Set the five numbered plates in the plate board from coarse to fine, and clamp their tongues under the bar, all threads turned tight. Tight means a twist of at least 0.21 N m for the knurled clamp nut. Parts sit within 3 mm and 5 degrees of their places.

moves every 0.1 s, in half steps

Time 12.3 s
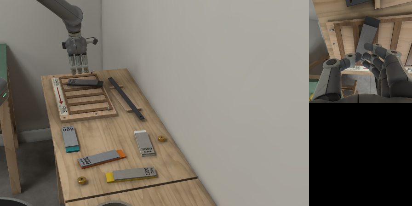C529 R413705708502599511523510403001t500492667i530516674m500516674r470517674e352578639

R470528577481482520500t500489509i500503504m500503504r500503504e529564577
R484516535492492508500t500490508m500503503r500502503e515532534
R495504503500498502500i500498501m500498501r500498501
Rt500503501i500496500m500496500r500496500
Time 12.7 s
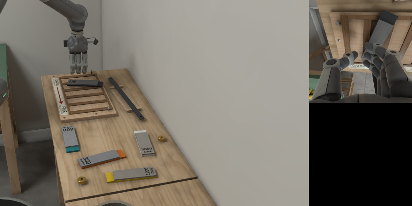C529 R410707714496600505528506404016t500481676i530520678m500520678r470520678e356587649

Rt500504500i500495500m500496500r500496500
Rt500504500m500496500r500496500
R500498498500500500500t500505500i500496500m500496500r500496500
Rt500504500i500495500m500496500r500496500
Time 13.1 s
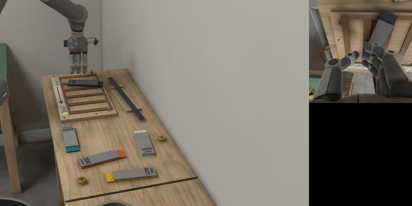C529 R410707715495600505528506404008t500485676i530515678m500516678r470516678e356587649

R500500500t500504500m500496500r500496500
Rt500504500i500495500m500496500r500496500
Rt500496500i500503500m500502500r500502500
R503488495t500486500i500512500m500512500r500511500
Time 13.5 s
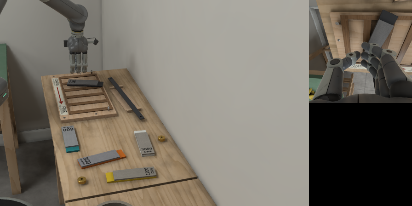C529 R410707715495600505528506404003t500487676i530512678m500513678r470513678e356587649

R509474490500502500500t500477500i500519500m500519500r500519500
R520476476502516492500t500474500i500520500m500524500r500520500
R531486464502532484500i500518500r500518500
R531502462496536491500i500512500
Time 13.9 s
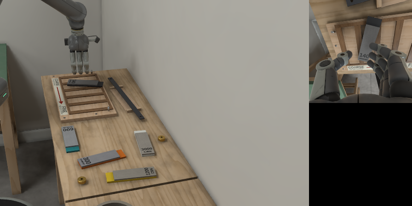C529 R415703709503600506513505401052t500462676i530535678m500537678r470536678e353583646

R530516468487534503500m500504500
R523526479488522507500
R512526491
R503516495498500500500
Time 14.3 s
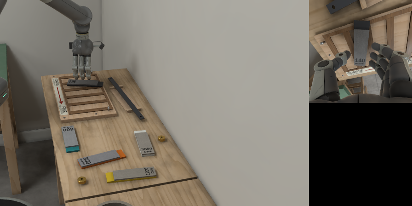C529 R419708704500600499499499400056t500459676i530539678m500539678r470539678e356587649

hold
R500500502500500500500
hold
hold
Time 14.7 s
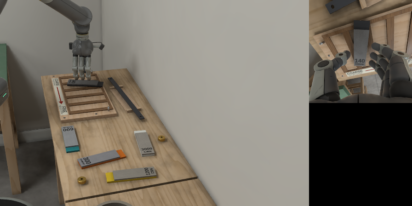C529 R419709705500600499499499400057t500459676i530539678m500539678r470539678e356587650

hold
R500510500
R498522500
R498530500
